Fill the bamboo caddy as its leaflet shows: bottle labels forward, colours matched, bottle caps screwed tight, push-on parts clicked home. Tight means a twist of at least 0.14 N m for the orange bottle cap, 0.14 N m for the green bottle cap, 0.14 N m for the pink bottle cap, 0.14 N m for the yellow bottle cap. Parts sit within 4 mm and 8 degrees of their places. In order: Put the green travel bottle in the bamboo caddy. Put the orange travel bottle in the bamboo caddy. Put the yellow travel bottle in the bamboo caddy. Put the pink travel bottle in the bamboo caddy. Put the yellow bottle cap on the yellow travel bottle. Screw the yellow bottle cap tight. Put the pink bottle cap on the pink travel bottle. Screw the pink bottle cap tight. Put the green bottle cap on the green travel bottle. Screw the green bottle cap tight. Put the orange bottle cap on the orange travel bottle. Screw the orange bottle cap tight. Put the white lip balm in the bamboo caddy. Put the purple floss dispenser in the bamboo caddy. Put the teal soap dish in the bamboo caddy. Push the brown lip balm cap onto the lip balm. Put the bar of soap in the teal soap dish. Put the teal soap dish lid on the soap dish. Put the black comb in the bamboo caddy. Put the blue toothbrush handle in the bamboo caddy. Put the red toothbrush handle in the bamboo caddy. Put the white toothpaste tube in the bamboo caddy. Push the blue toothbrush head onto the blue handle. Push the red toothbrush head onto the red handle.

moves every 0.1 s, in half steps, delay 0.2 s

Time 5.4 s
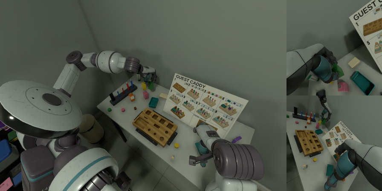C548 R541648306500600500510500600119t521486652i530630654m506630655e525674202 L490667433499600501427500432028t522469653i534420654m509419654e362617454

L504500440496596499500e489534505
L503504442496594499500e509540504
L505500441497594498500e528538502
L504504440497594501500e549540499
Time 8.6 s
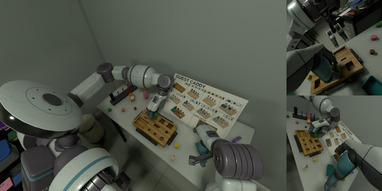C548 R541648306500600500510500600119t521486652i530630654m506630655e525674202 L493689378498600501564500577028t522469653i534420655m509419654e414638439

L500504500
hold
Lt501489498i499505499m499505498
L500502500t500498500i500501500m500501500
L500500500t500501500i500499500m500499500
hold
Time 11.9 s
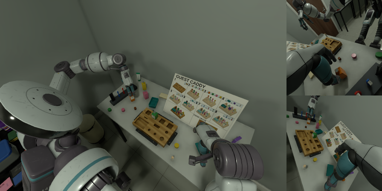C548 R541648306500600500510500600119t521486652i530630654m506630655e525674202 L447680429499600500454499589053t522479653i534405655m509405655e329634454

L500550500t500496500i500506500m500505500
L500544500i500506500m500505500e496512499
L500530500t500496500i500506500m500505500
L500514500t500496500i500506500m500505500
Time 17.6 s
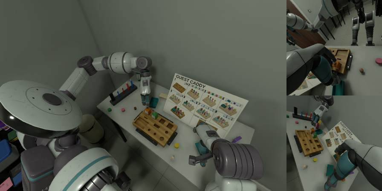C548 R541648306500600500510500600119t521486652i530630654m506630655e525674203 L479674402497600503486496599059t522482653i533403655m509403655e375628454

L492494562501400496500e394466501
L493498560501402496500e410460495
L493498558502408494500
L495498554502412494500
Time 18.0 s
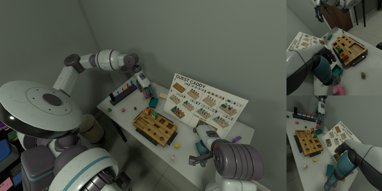C548 R541648306500600500510500600119t521486652i530630654m506630655e525674203 L478672416497600502419496559059t522482653i533403655m509402655e349619455

L495502552502414497500
L496502553502416497500
L495502554502416497500
L494506556502412497500
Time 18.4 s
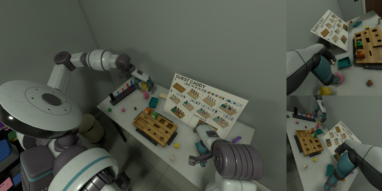C548 R541648306500600500510500600119t521486652i530630654m506630655e525674202 L477672427497600500400497501059t522482653i533403655m509402655e340613454

L495510559503406499500
L495514559503404499500e544482498
L496516560503402499500e559482498
L496518560504402501500e572480497
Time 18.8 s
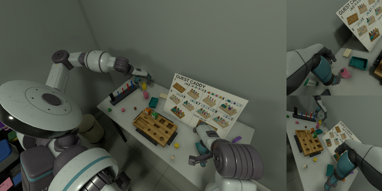C548 R541648306500600500510500600119t521486652i530630654m506630655e525674202 L475673439499600499419498441059t522482653i533403655m509402655e344610453

L495518562503402502500e582486497
L495516562503404502500e585490494
L494518556503410502500e583502495
L497516541503430502500e567500494
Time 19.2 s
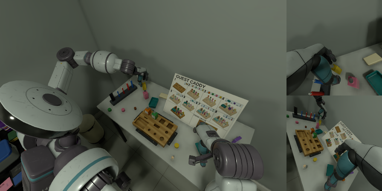C548 R541648306500600500510500600119t521486652i530630654m506630655e525673202 L474676451500600499475499403059t522482653i533403655m509402655e357608453

L498510528503454502500e547500495
L498504513502476504500e526502498
L499500504
hold
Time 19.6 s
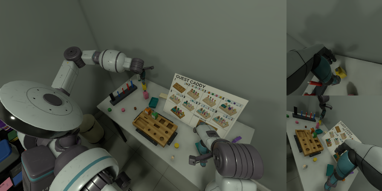C548 R541648306500600500510500600119t521486652i530630654m506630655e525673202 L473679459500600500519500402059t522482653i533403655m509402655e367608452

hold
L502512501500504500500t500498500i500502500m500502500
L502524501501506498500t500495500i500505500m500505500
L502542501i500505500m500505500
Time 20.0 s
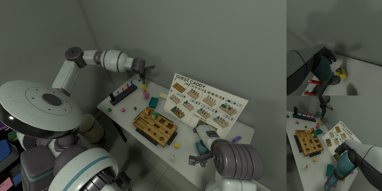C548 R541648306500600500510500600119t521486652i530630654m506630655e525674202 L473679459499600500520500402058t522482653i533403655m509403655e367609452

L502552501500502500500t500495500i500505500m500505500e501524506
L501550503t500496500i500505500m500505500e505520503
L500538500t500496500i500505500m500505500e503514502
L498522499t500496500i500505500m500505500e502508501
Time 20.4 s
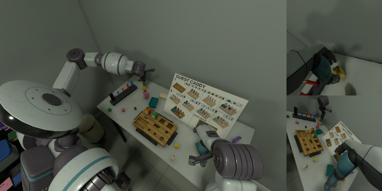C548 R541648306500600500510500600119t521486652i530630654m506630655e525673202 L474687459499600500517500401047t522476653i533409655m509409655e368613453

Lt500496500i500505500m500505500
Lt499496500i500505500m500505500
Lt499496500i500505500m500505500
Lt500495500i500505500m500505500
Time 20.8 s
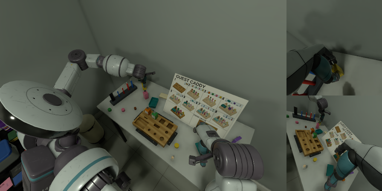C548 R541648306500600500510500600119t521486652i530630654m506630655e525674202 L474691459499600500517500401036t522472653i533415655m509415655e368614453

Lt500500499i500501500m500502500
Lt501493499i500503499m500503499
L500498500t501486497i499506498m500505497
L502486497500504500500t502481496i499508498m500508497
L503470492500510500500i499508498
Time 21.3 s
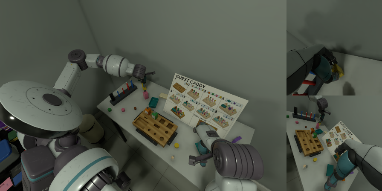C548 R541648306500600500510500600119t521486652i530630654m506630655e525674202 L474691459499600500517500401030t521469653i534419655m509419655e368614453

L507444483500520500500t501482495i499510497m499509497
L510426473500530500500e480462494
L514414464500538500500e474454492
L515412459500544500500e471460493
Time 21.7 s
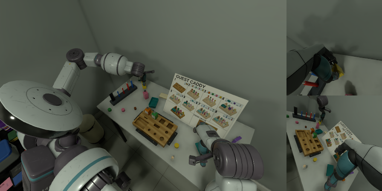C548 R541648306500600500510500600119t521486652i530630654m506630655e525674202 L475683457499600500507500400028t521468653i534419655m509419654e366612453

L517418456500548500500e467468495
L518426454498552499500e467472495
L523450441498566499500e465486498
L529470428498582499500e467504502
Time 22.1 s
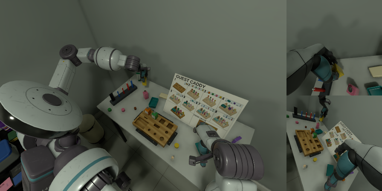C548 R541648306500600500510500600119t521486652i530630654m506630655e525674202 L478666449499600501476501403028t521468653i534419654m509419654e361603451

L533490418498594499500e470518506
L535498415498598499500
L537502412498600499500
L537502412497602501500e505538511
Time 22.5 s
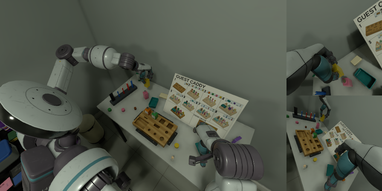C548 R541648306500600500510500600119t521486652i530630654m506630655e525674202 L485661431499600502420500439028t521468653i534419654m509419654e355604452

L536502413496600499500e522534507
L536502416496598499500e536538507
L536502416496596499500e556548506
L536502416496596499500e578552502
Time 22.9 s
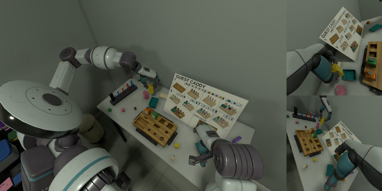C548 R541648306500600500510500600119t521486652i530630654m506630655e525674203 L492661414499600502400499506028t521468653i534419654m509419654e359610453

L538506414497596501500
L537510412497598501500
L537520412496598502500t503482496i499509498e625564478
L536530416496596502500e630558466
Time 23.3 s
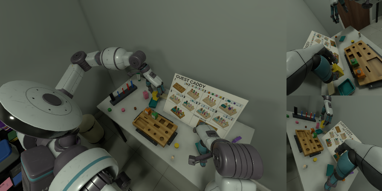C548 R541648306500600500510500600119t521486652i530630654m506630655e525673202 L500661396500600502426499568028t521468653i534419654m509419654e378621452

L536538416498594503500e634550454
L536542416499592502500e637544442
L535546415501592503500e637538430
L534548417501590503500e634532421
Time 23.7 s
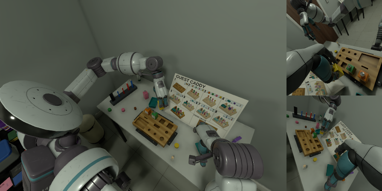C548 R541648306500600500510500600119t521486652i530630654m506630655e525673202 L506667382500600501476500597028t522468653i534419655m509419654e397629447

L533544418501590503500e631524412
L531542420501588503500e621518405
L526534436502572501500e596510417
L519524453503550502500e565490438
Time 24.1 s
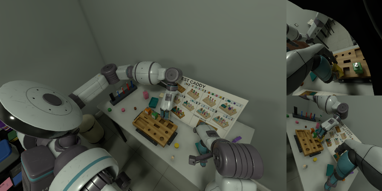C548 R541649306500600500510500600119t521486652i530630654m506630655e525673202 L513677363500600499546500589028t522468653i534419655m509419654e429637427

L508514477503526502500e535484466
L501504491502510501500e514488486
hold
L500502500
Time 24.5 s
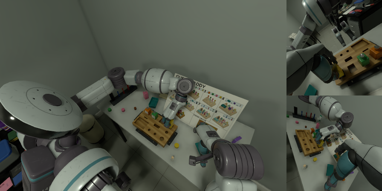C548 R541648306500600500510500600119t521486652i530630654m506630655e525673202 L516680357499600501565500576028t522468653i534419655m509419654e438636419

hold
hold
hold
L500500500
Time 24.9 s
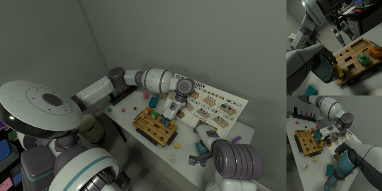C548 R541648306500600500510500600119t521486652i530630654m506630655e525674202 L516680357499600501565500576028t522468653i534419655m509419654e438635419

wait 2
L502504501e500492500
L503508502e500484500
L501516503e503484499
L501524503e503492499
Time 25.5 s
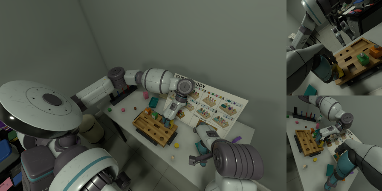C548 R541648306500600500510500600119t521486652i530630654m506630655e525674202 L516681357499600501565500576028t522468653i534419655m509419654e438634419

L501528503e503502499
L500530500e499510502
L500526500
L500520500t501482496
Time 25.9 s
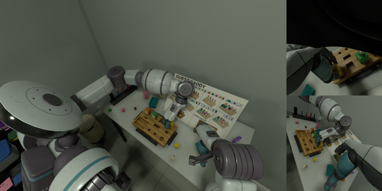C548 R541648306500600500510500600119t521486652i530630654m506630655e525674202 L516687358499600501565500576028t522468653i534419655m509419654e438634419

hold
hold
Lt501486497i499507498m500506498
L500500500t500495499i500502499m500502499
Lt501500500i500499500m500499500
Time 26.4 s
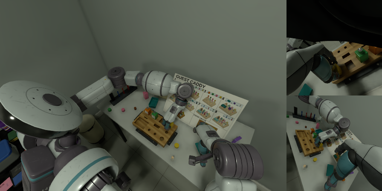C548 R541648306500600500510500600119t521486652i530630654m506630655e525674203 L516689358499600501565500576030t521469653i534419654m509419654e438635419

Lt500501500
Li500499500m500499500
L500498500t500501500i500499500
L500488500t500502500i500497500m500497500
L499474502t500506500i500492500m500493500
L496454507502498501500t500509500i500490500m500490500
L491440518502492501500t500510500i500489500m500488500e484464513
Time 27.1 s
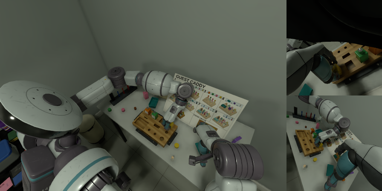C548 R541648306500600500510500600119t521486652i530630654m506630655e525674202 L516688358499600501565500576034t521471653i534417655m509417655e438635419

L475442546500478500500i500492500e455464542
L460456574500464500500t500502500e420476570
L446474603498454499500e394492588
L440482616498448499500e378494590
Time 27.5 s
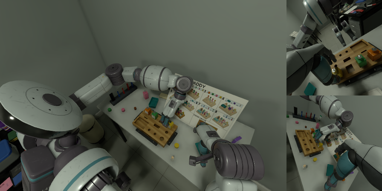C548 R541649306500600501510499600119t521486652i530630654m506630655e525674203 L513676363499600502557499582058t521482653i534403655m509403655e430628427

L436490621498444499500e366498586
L438492619498442499500e364498575
L436498618499442502500e367502563
L436502618499444502500e364502554
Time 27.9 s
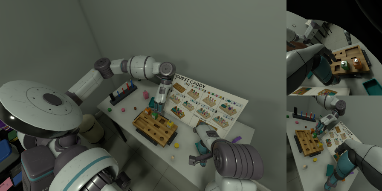C548 R541648306500600501510499600119t521486652i530630654m506630655e525674203 L501673387500600501523499597058t521481653i534402655m509403655e403627444

L436512618498444499500e365506545
L439520618498444499500e366510536
L442522613500446500500e375508525
L445524601500452500500e395510517
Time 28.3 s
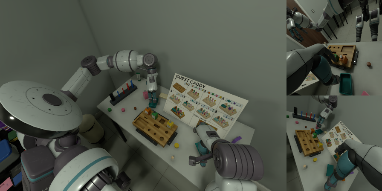C548 R541648306500600501510499600119t521486652i530630654m506630655e525674203 L488674411499600501483499598058t521481653i534402655m509403655e376628454

L459520576500464500500e417508510
L474514550500476500500
L489506524
hold
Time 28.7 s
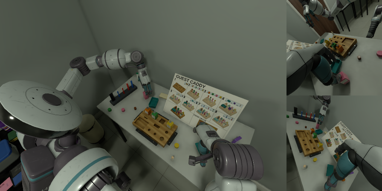C548 R541648306500600501510499600119t521486652i530630654m506630655e525674203 L478678428499600500455500589058t521481653i534402655m509403655e360629456

hold
hold
hold
hold
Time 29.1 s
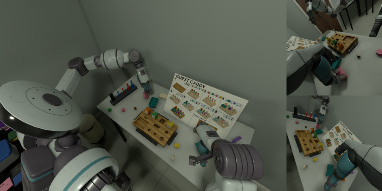C548 R541648306500600500510500600119t521486652i530630654m506630655e525674203 L477679431499600500451500587058t521481653i534402655m509403655e358630456

hold
L499500502
hold
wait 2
L501510498500498500500t500497500i500502500m500502500
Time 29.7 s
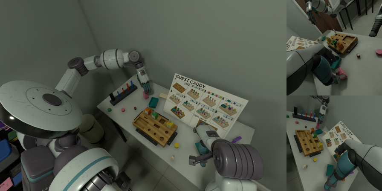C548 R541648306500600500510500600119t521486652i530630654m506630655e525674203 L477679431499600500451499587058t521481653i534402655m509403655e357630456

L502522497t500493500i500505500m500505500
L501542498500498500500i500505500m500505500
L500552500t500495500i500505500m500505500e497520501
L500550500t500496500i500505500m500505500e497516501
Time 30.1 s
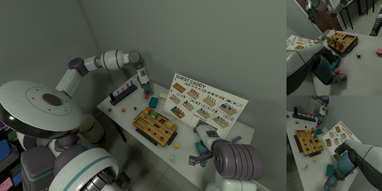C548 R541648306500600500510500600119t521486652i530630654m506630655e525674203 L477683431499600500450499587049t521476653i534406655m509407655e357632456

L500536500t500496500i500505500m500505500
L500520500t500496500i500505500m500505500
Lt500496500i500505500m500505500
Lt500496500i500505500m500505500
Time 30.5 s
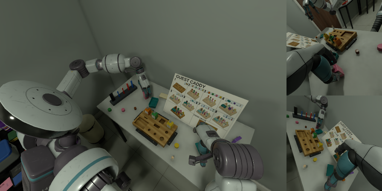C548 R541648306500600500510500600119t521486652i530630654m506630655e525674203 L477691431499600500450499587038t521472653i534413655m509413655e357635456

Lt500495500i500505500m500505500
Lt500499500i500506500m500505500
Lt500497499i500502499m500502499
Lt501489497i499504498m500504498
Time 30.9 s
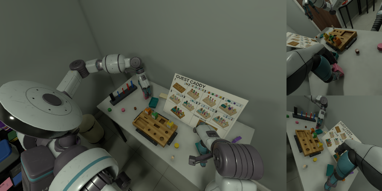C548 R541648306500600500510500600119t521486652i530630654m506630655e525674203 L477691431499600500450499587031t521469654i534418655m509418655e357635456

L500498500t502481495i499505498m500506497
L502486494500496500500t501481495i499508498m499507497
L504470486500488500500m499508497
L515444467500472500500t501483496
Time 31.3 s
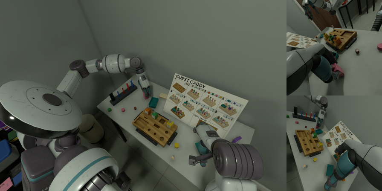C548 R541648306500600500510500600119t521486652i530630654m506630655e525674203 L477691431499600500449499586029t522467653i534418654m509418654e357635456

L523422448500456500500e482442498
L529406431501442498500e484422494
L532404423501434498500e489408491
L533418421499434497500e503406485
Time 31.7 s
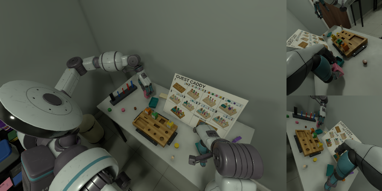C548 R541648306500600500510500600119t521486652i530630654m506630655e525674203 L482676422499600501427499568029t521467653i534418654m509418654e355624456

L533434426499436497500e510404481
L531454427499438497500e520408477
L530474429499440497500
L529488431499442497500e546440478
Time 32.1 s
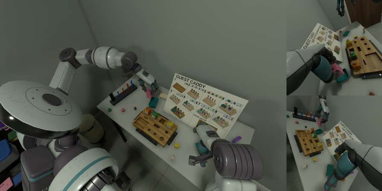C548 R541649306500600500510500600119t521486652i530630654m506630655e525674202 L487663408499600501406499534029t521467653i534418654m509418654e356610453

L529496431501440498500e565476485
L533498426501436498500e592508489
L536502421501432498500e614524487
L540510418500430500500e636528475
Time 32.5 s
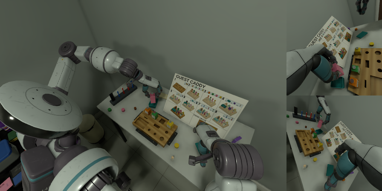C548 R541648306500600500510500600119t521486652i530630654m506630655e525673202 L494661392499600500401499486029t521467653i534418654m509418654e370598449

L540524414502426501500e655510454
L538550417502430501500
L532578430503442499500
L522586452503458499500e604524452
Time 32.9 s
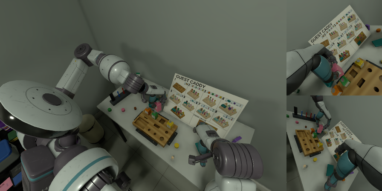C548 R541648306500600500510500600119t521486652i530630654m506630655e525673202 L502665375499600499420499440029t521467653i534418654m509418654e398601441

L512568472503472499500e572522464
L506538484502484501500e540512479
L500516493
L499504497
